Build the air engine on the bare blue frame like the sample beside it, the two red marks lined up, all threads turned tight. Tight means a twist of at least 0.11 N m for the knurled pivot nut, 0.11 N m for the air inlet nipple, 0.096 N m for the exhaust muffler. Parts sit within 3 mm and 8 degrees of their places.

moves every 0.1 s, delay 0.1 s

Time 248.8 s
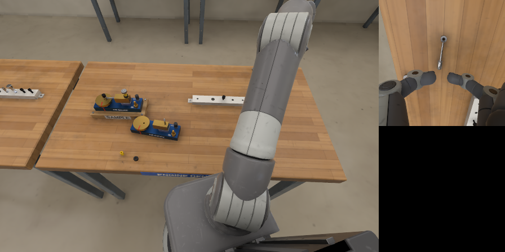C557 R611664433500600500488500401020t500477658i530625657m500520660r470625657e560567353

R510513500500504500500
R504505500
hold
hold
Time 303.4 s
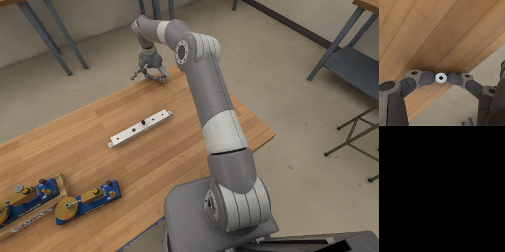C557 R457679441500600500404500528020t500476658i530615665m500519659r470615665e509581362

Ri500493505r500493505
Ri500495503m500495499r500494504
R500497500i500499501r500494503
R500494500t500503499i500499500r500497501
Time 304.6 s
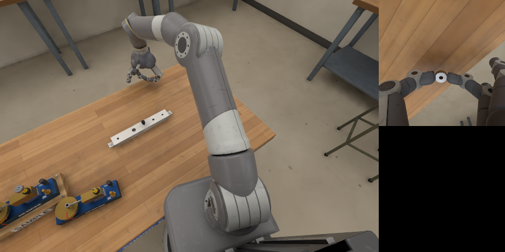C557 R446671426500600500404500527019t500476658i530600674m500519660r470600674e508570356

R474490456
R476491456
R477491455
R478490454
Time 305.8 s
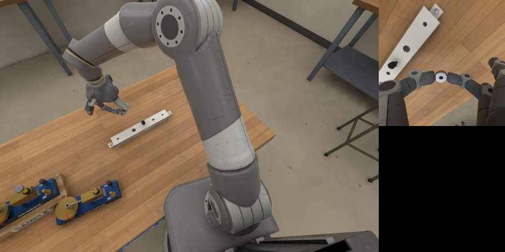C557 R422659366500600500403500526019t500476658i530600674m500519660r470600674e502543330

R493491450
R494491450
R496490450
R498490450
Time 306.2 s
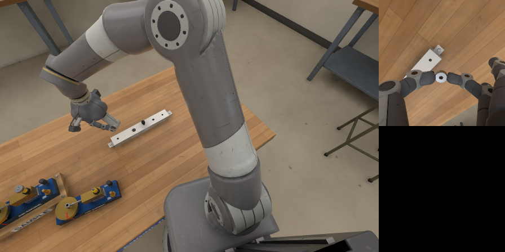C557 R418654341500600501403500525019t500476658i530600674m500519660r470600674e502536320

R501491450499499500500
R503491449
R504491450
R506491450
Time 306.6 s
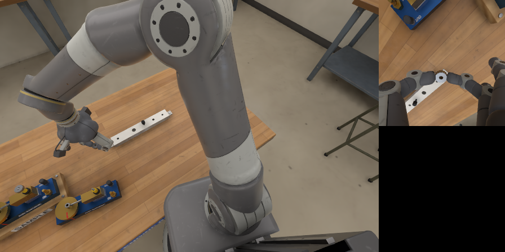C557 R419650318500600501403500525019t500476658i530600674m500519660r470600674e504531309

R508492453
R509493458
R509494464499499500500
R508496469
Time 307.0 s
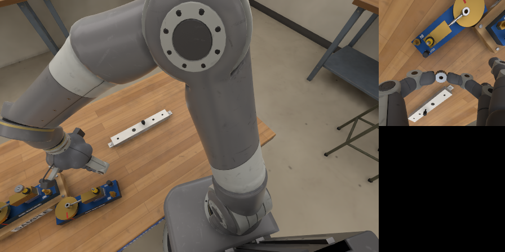C557 R423647301500600501403500524019t500476658i530600674m500519660r470600674e508526299

R508499475
R506501480
R504501489
hold
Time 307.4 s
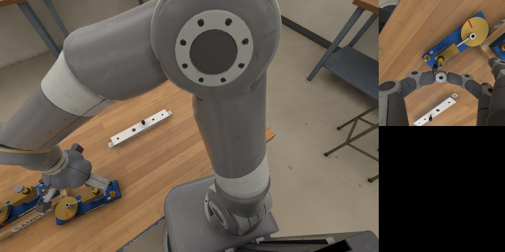C557 R426647291500600500403500524019t500476658i530600674m500519660r470600674e509525295

hold
hold
R498505498
R497510497
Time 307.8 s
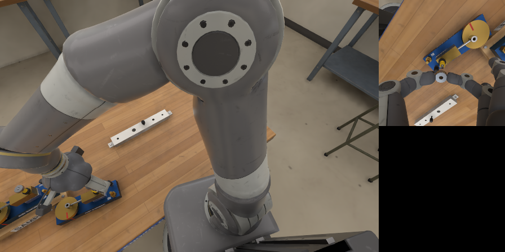C557 R425648290500600500403500524019t500476658i530600674m500519660r470600674e508525296

R498510498
R500508499
R501506499
R500504500e497502506
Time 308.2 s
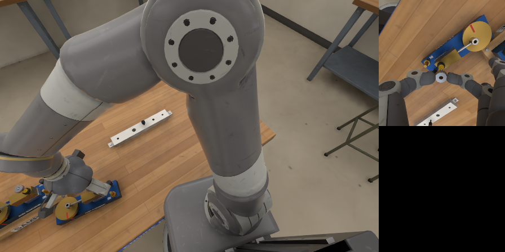C557 R425652290500600500403500524019t500476658i530600674m500519660r470600674e506526297

R500504500e498502506
R500504501
R500503500
R500503500
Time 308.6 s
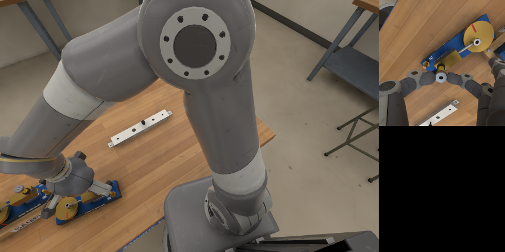C557 R425653290500600500403500524019t500476658i530600674m500519660r470600674e505527299

hold
hold
hold
R500500500500520500500m500494497
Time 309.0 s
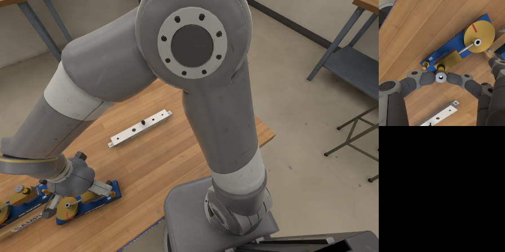C557 R425654290500600500403500524019t500476658i530600674m500518660r470600674e505527300

R501500500500541500500t500504499i500498501m500492496r500498501
R501500500500547500500t500505498i500496502r500496502
R501500500500547500500m500492496r500496502
R501500500500547500500i500497502
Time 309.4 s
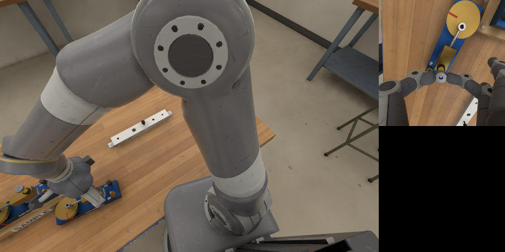C557 R425654290500600500447500585017t500477658i530597675m500518659r470597675e504526295

R501500500500547500500i500498501r500498501
R501500500500547500500i500498501
R501500500500547500500
R501500500500547500500
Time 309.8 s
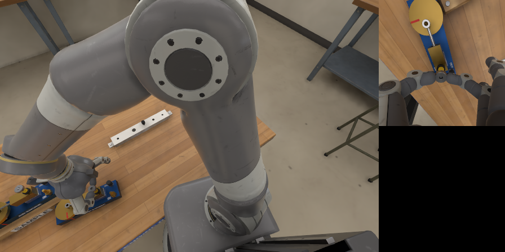C557 R426654290500600500517500599017t500477658i530595676m500517659r470596676e504525291

R501500500500547500500
R501500500500547500500
R500500499501547500500
R500500499501547500500
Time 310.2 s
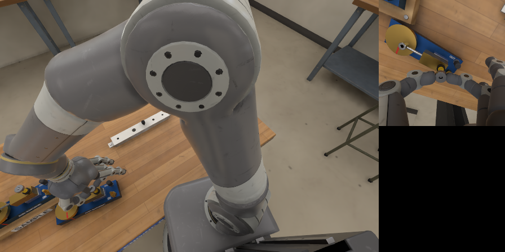C557 R426654290500600500578500562017t500477658i530595676m500517659r470596676e504525288

R500500499500543500500
R500500500500526500500
R500500500500509500500
hold
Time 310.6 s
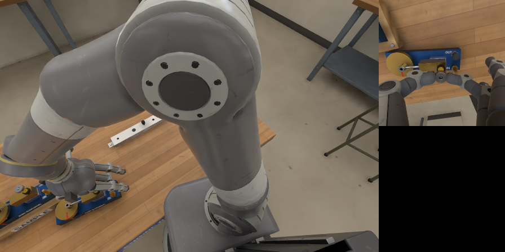C557 R426654290500600500594500533017t500477658i530595676m500517659r470596676e504525287

hold
R500502500500499500500t500504499m500494498r500499500
R500503500500495500500t500501499m500498499
R499503501500477500500t500499500m500501500r500501500
R499502501500458500500t500497500m500502500r500501500
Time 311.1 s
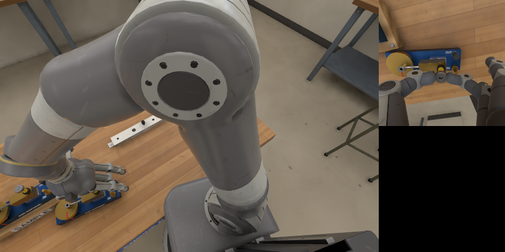C557 R425655290500600500588500547019t500476657i530595676m500519659r470595676e503525287

R500502501500450500500t500496500m500503500e500502510
R500501500500450500500
R500500500500450500500m500502500
R499499500500450500500t500500501i500508496m500503500r500508496
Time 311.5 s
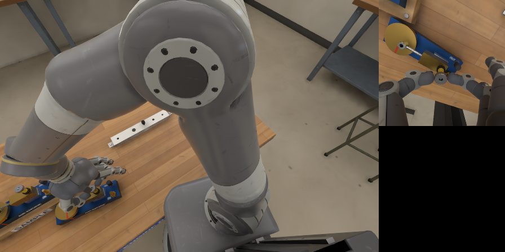C557 R425655290500600500539500592025t500473657i530595676m500521660r470596676e504526291

R499499500500450500500i500517491r500517490
R500500500500450500500t500501500i500517490r500520487
R500500500500450500500t500501500i500516489r500516489
R500500500500450500500i500514489r500513491
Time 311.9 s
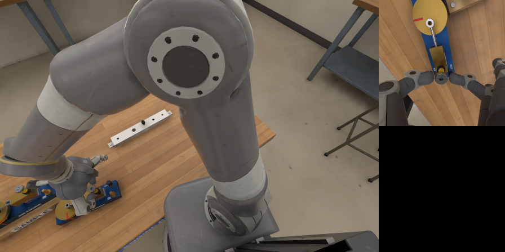C557 R425655290500600500463499593027t500473658i530611668m500524660r470613666e504526294

R500500500500450500500i500511492r500508494e500503513
R500500500500448499500i500507495r500506495
R500500500500448499500i500503497
R500500499500448500500
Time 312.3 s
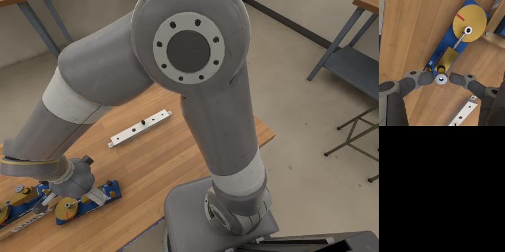C557 R425655290500600500408500538027t500474658i530624658m500524660r470623658e504527300

R500500499500447500500i500501499
R500500500500447500500i500503497
R500500500500448500500i500503497
R501500500500448500500i500505496e501507520
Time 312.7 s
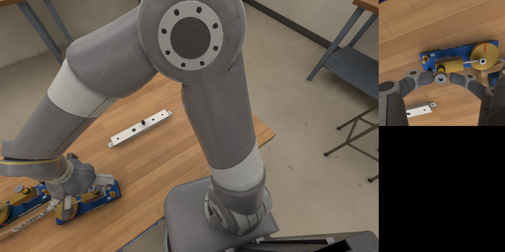C557 R425655289500600500409500459027t500474658i530621660m500524660r470624657e504529306

R501500500500448500500t500505500i500504496m500496500
R501500500500448499500
R501500499500460499500m500496500
R500500500500483500500t500499500m500496501
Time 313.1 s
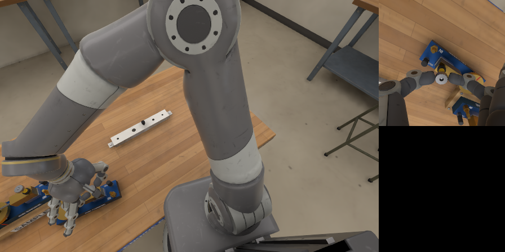C557 R425655289500600500470500405020t500477658i530620661m500520660r470624657e505533314

R500500500500510500500m500496501
R499500500500535500500t500500499m500499499
R499500500500549500500t500503498i500503498m500497497r500497503
R500500500500553500500t500505498i500498501m500494496r500493506
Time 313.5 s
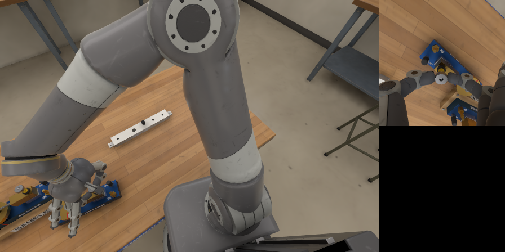C557 R425655289500600500441500419020t500476658i530620661m500519660r470624657e504531310

R500499500500553500500t500505498i500494505
R500499501500553500500t500505498i500492506m500493497r500492506e500495485
R500500501500553500500t500505498i500492506r500492506
R500499500500552500500i500492506r500492506
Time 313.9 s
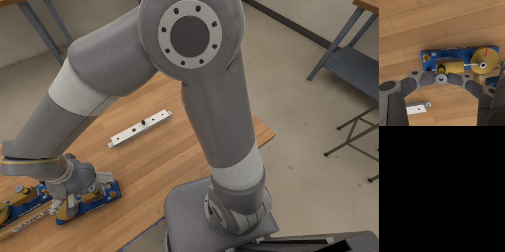C557 R425655290500600500401500488018t500477658i530614666m500519659r470616664e504528302

R500499500500552500500i500492505r500492505
R500499501500552500500r500492505
R500500500500552500500i500497502r500492505
R500500500501551500500i500496502r500492505
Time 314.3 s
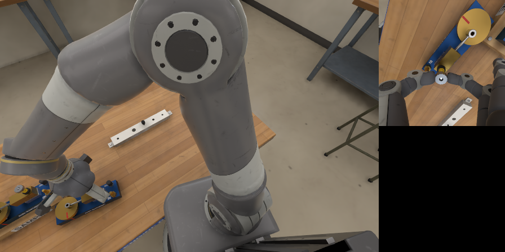C557 R425655290500600500423500564018t500477658i530605671m500518659r470606670e503527296

R501499500501550500500
R501499500500550500500
R500500500500550501500i500497502m500493497
R500500500500550500500i500496502r500499500
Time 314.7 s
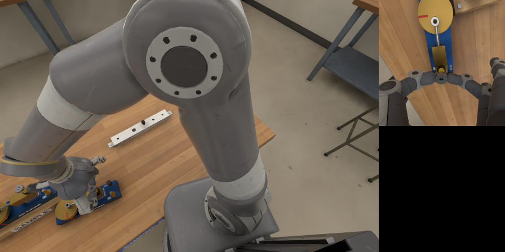C557 R425655290500600500501500600018t500477658i530602673m500519660r470600675e503526292

R501499500500550500500
R501500500500550500500i500499500r500499500
R501500500500550500500i500499500r500497501
R500499500500550500500i500498500e500500497
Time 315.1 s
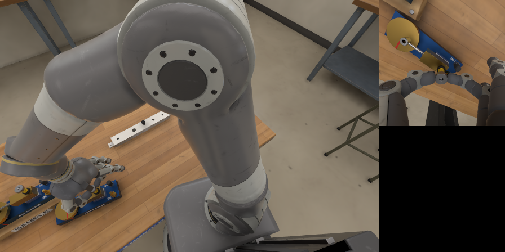C557 R426655290500600500564500577018t500477658i530598675m500518660r470598675e503525288

R500499500500547500500i500497501r500497501
R500500500500528500500
R500500500501509500500
hold
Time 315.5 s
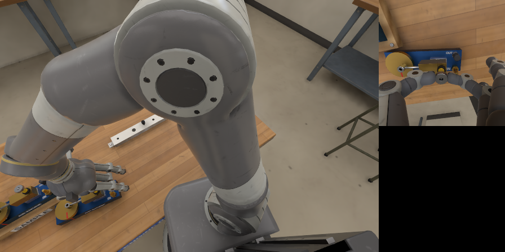C557 R425655290500600500595500533018t500477658i530596676m500519660r470595676e503525288

hold
R500499500500499500500t500503499i500499500m500494498
R500499500499494500500t500501499i500499500m500498499
R500499501499477500500t500499500i500501500m500501500
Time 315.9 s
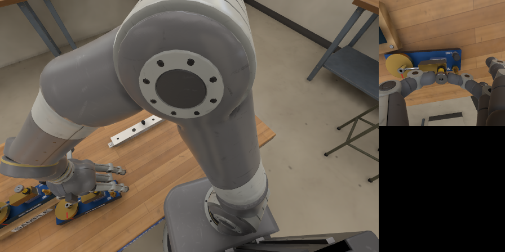C557 R426655290500600500594500534018t500477658i530595676m500519660r470595676e503525288

R500500501500459500500t500498500i500501500m500502500
R500500500500451500500t500496500m500503500
R500500500500449500500m500503500
R500500501500449500500
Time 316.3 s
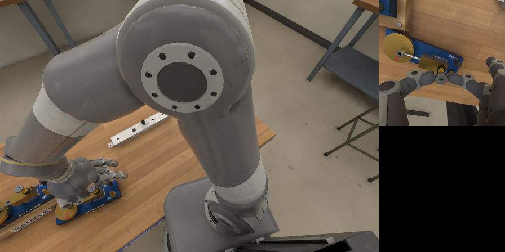C557 R425655290500600500556500583024t500474658i530596676m500522660r470595676e503525290

R500500500500450500500t500499500i500508496m500502500r500509496
R500500500500450500500i500517491r500517491
R500500500500449500500t500501500i500517490r500517490
R500500500500450500500t500501500i500516489r500516489e501502512
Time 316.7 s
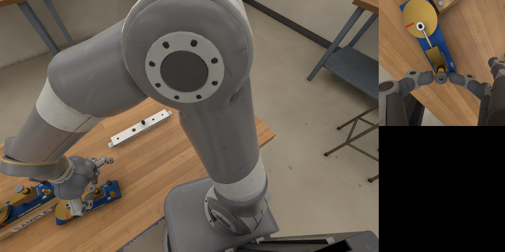C557 R425655290500600500481500598027t500473658i530607670m500524660r470606671e504526293

R500500500500450500500i500512491r500514489
R500500500500450500500i500510492r500511491
R500500499500450500500i500506494
R500500499500449499500i500504497r500504497
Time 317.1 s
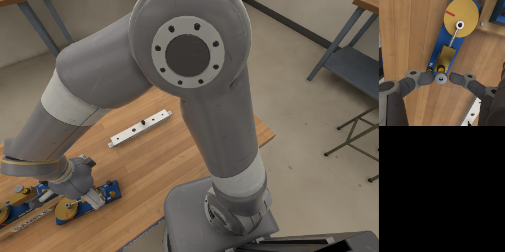C557 R425655290499600500417499556027t500474658i530622660m500524660r470622659e504527298

R500500500500448499500
R500500500500448500500
R500500499500448500500e501505517
R500499499500447500500
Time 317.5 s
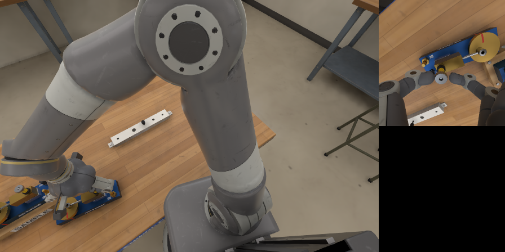C557 R425655289500600500405500469027t500474658i530625657m500524660r470625657e504529304

R500500500500447500500
R501500500500448500500t500505500m500495500
R501500500500448499500
R501500500500458499500m500495500
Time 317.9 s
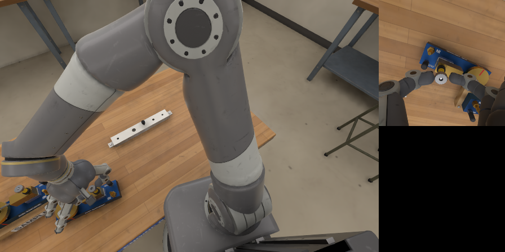C557 R425655289500600500458500409021t500476658i530625657m500521660r470625657e504532312

R499500500500480500500t500498500m500495500
R500500499500507500500t500499500m500498499
R500500500500533500500t500501498i500496503m500496497r500496503
R500500501500549500500t500505497i500493506m500494496r500493506
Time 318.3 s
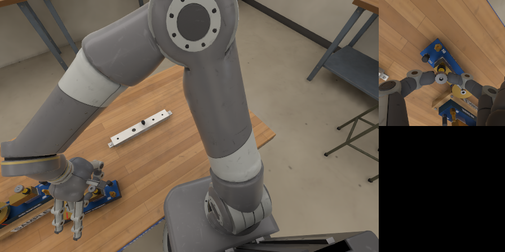C557 R425655289500600500453500411020t500476658i530624658m500519660r470624657e504531312

R500500501500553500500i500493506r500493506e500494484
R500499501500553500500t500505498i500492506m500493497r500492506
R500499501500553500500i500492506r500492506
R500499500500553500500i500492506r500492506
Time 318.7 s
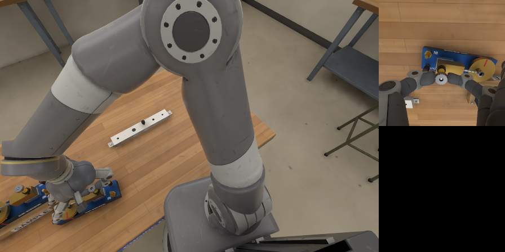C557 R425655289500600500407500464018t500477657i530616664m500519660r470616664e504529304

R500499501500553501500i500492505m500492497r500492505
R500500501500552501500i500492505r500492505
R500499500500551500500i500492505r500492505
R500499501500551500500i500492505m500493497r500492505
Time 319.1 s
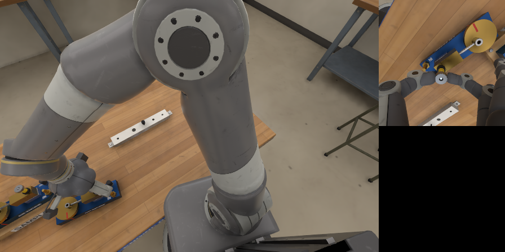C557 R425655290500600500410500544018t500477657i530606671m500518660r470606670e504527297

R501500501500551500500r500492504
R501500500500550500500
R501500500500550500500
R501499500500550500500r500497501
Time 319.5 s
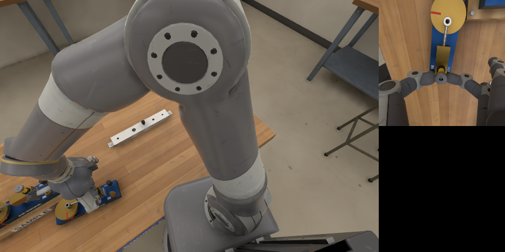C557 R425655290500600500468500595018t500477657i530599675m500518660r470597675e504526293

R501499500500550500500
R501500500500550501500
R501500500500550501500
R501499500500551500500
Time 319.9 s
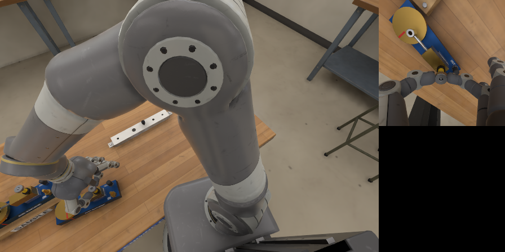C557 R425655290500600500543500590018t500477657i530599675m500518660r470595676e504525289

R500500500500551500500
R500500500500549500500
R500499500500532500500
R500500500500512500500
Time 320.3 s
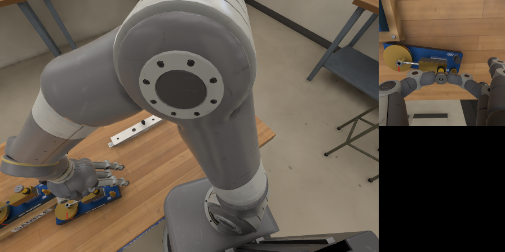C557 R426655290500600500594500535018t500477657i530599675m500518660r470595676e503525287

hold
hold
R500500500500499500500t500503499m500496498
R500499500500495500500t500501500m500499500
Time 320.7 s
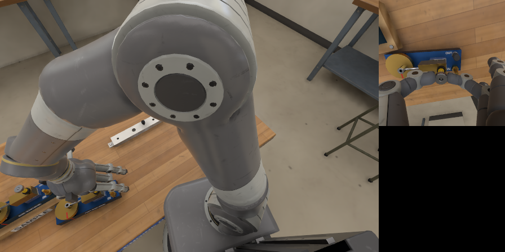C557 R426655290500600500594500533018t500477657i530599675m500518660r470595676e503525287

R500499500500477500500t500499500m500501500e501500507
R500500500500458500500t500497500m500502500
R500500501500451500500t500496500m500503500
R500500500500450500500
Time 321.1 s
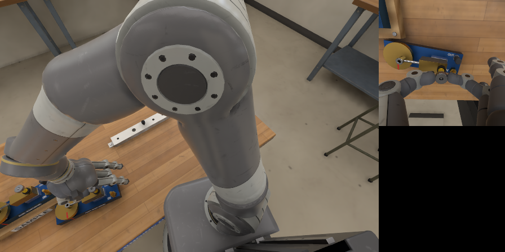C557 R425655290500600500564500577023t500474658i530599675m500521660r470595676e503525289

R500500501500450500500m500502499
R500500501500450500500t500500499i500511494m500502499r500512494
R499500500500450500500t500501500i500518488r500520489
R500500499500450500500i500517488r500520488
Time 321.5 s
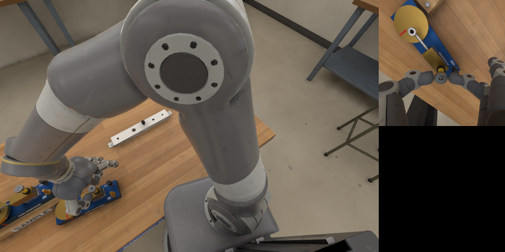C557 R425655290500600500492500600026t500473657i530609669m500523660r470605671e504526292

R500500500500450500500t500500501i500509493r500516489
R500500500500451500500i500507494r500511491
R499500500500450500500i500506495r500508493
R499500500500448499500i500506495e500504514
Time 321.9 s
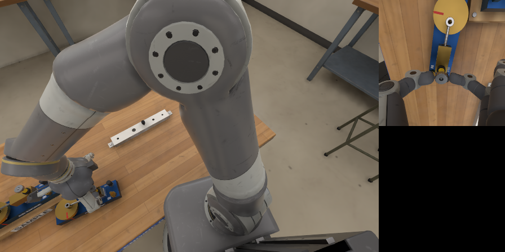C557 R425655290499600500431499572027t500473658i530614666m500524660r470621660e504526296

R500500499500448499500
R501500500500448500500i500506495
R501500499500448500500
R500500499500448500500i500505496
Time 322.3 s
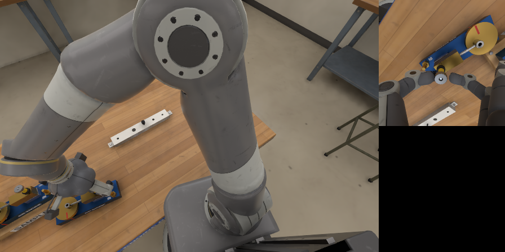C557 R425655290500600500400500500027t500473658i530616665m500524660r470624657e504528302

R500500500500448500500i500505496e500506519
R501500500500448499500i500505496
R501499500500448500500t500505500i500507494m500496501
R500500500500448500500
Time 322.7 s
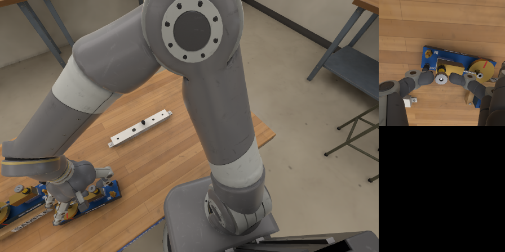C557 R425655289500600500440500420026t500474658i530621660m500523660r470624657e505531310

R501500500500461500500t500505500m500495500
R499500500500483500500t500499500m500495500
R499500499500509500500t500499499m500498499
R500500500500535500500t500501499i500499501m500496498r500498502
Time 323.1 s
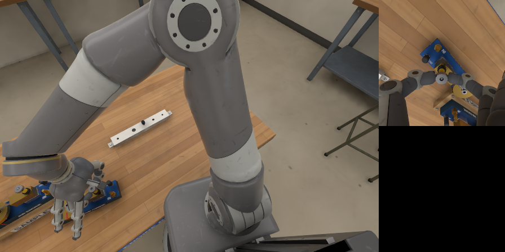C557 R425655289500600500464500407020t500476658i530625657m500519661r470624657e505532313

R500500500500549500500t500504498i500495504m500494497r500494505
R500500500500553500500t500505498i500491508m500493497r500493506
R500500501500553500500r500492506
R500499501500552500500t500506498i500492506m500493497r500492506e499496487
